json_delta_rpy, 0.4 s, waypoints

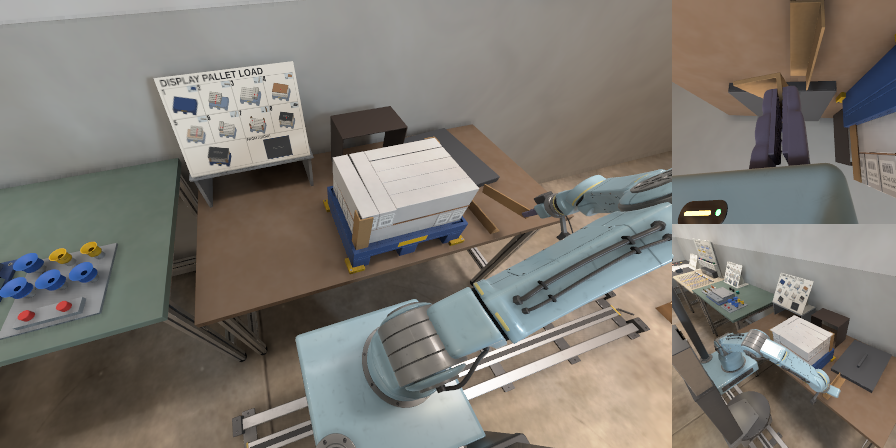R 325 -574 140, 45 -4 -89, -17 98 -13, 3. Base. Camera 11 163 770, 57 -17 -80, -29 -96 0

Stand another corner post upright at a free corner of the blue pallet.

{"arm": {"position": {"x": -32.5, "y": 55.0, "z": 102.5}, "rotation": {"roll": -14.3, "pitch": 23.6, "yaw": 15.0}, "grip": 0.00}, "base": {"forward": 0.0, "left": 0.1, "turn_left": 0.0}}
